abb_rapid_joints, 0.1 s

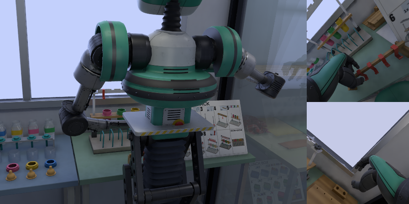R joints -4 63 3 117 48 -42 19, 510 -335 356, 40 7 -91, 90 16 41, 38, tips 15 20 124, 24 73 126, 7 73 125, -9 40 66, -21 39 60. L joints 18 25 -84 107 -18 -80 86, 257 -20 59, 1 1 -100, -100 3 -1, 18, tips 15 -24 125, 15 -70 126, 6 -43 74, -10 -40 66, -21 -39 60. Torso joints 439. Base. Camera -945 391 724, 89 -33 -31, -32 -94 6
T_ROB_R: MoveAbsJ [-3.8,62.8,3.0,116.9,48.3,-41.7,18.8], vmax, fine, tool0;
T_ROB_R: g_MoveTo 38.1;
T_ROB_R: Set_thumb [14.5,20.2,124.1];
T_ROB_R: Set_index [23.6,73.3,125.9];
T_ROB_R: Set_middle [6.7,73.4,125.4];
T_ROB_R: Set_ring [-9.5,40.0,65.9];
T_ROB_R: Set_little [-21.0,39.3,59.5];
T_ROB_L: MoveAbsJ [17.9,24.5,-84.3,106.6,-17.5,-80.4,85.8], vmax, fine, tool0;
T_ROB_L: g_MoveTo 17.8;
T_ROB_L: Set_thumb [14.9,-23.7,124.8];
T_ROB_L: Set_index [15.2,-69.8,125.9];
T_ROB_L: Set_middle [5.9,-43.2,74.1];
T_ROB_L: Set_ring [-9.7,-39.8,65.9];
T_ROB_L: Set_little [-21.4,-39.4,59.8];
Set_torso [439.4];
Set_base [0.0,0.0,0.0];

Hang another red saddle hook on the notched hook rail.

T_ROB_R: g_MoveTo 38.2;
T_ROB_R: Set_thumb [14.7,20.2,124.1];
T_ROB_R: Set_middle [6.6,74.0,125.4];
T_ROB_R: Set_ring [-9.5,39.9,65.9];
T_ROB_R: Set_little [-20.8,39.3,59.6];
T_ROB_L: MoveAbsJ [17.9,24.6,-84.2,106.7,-17.5,-80.4,85.8], vmax, fine, tool0;
T_ROB_L: g_MoveTo 12.7;
T_ROB_L: Set_thumb [14.9,-28.7,124.8];
T_ROB_L: Set_index [15.2,-64.8,125.9];
T_ROB_L: Set_middle [5.8,-43.1,74.2];
T_ROB_L: Set_ring [-9.8,-40.2,65.7];
T_ROB_L: Set_little [-21.2,-39.3,59.3];
Set_base [0.0,0.1,0.0];
